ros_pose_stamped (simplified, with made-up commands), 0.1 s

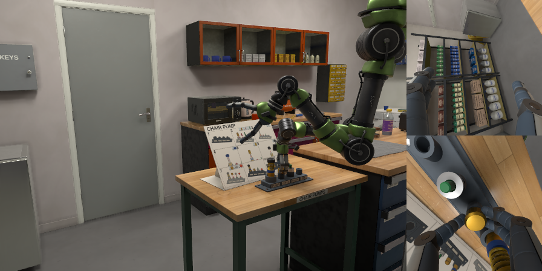R 482 18 78, -1 1 -100, -59 81 1, 24, tips 0 -20 144, 12 20 146, -12 21 146. L 527 412 368, 87 36 -34, -31 -14 -94, 126, tips 0 75 145, 12 -74 147, -12 -74 147. Base. Camera -13 1424 537, 56 -81 -19, -82 -57 -2
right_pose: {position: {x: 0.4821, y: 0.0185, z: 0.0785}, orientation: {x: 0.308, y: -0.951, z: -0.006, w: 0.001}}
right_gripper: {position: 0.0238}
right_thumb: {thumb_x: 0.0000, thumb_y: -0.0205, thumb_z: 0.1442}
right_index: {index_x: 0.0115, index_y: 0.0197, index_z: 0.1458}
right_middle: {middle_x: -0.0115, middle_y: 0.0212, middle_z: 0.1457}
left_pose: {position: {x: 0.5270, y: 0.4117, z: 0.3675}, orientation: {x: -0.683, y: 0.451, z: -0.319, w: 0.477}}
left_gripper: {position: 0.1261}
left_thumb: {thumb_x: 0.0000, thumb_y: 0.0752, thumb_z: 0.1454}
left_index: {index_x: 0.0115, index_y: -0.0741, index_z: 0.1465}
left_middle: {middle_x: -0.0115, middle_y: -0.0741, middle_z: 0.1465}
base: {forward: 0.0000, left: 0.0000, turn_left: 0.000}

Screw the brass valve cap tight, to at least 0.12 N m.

right_pose: {position: {x: 0.4830, y: 0.0184, z: 0.0799}, orientation: {x: 0.133, y: -0.991, z: 0.000, w: 0.001}}
right_gripper: {position: 0.0103}
right_thumb: {thumb_x: 0.0000, thumb_y: -0.0175, thumb_z: 0.1432}
right_index: {index_x: 0.0115, index_y: 0.0172, index_z: 0.1452}
right_middle: {middle_x: -0.0115, middle_y: 0.0187, middle_z: 0.1452}
left_pose: {position: {x: 0.5272, y: 0.4123, z: 0.3672}, orientation: {x: -0.683, y: 0.451, z: -0.319, w: 0.477}}
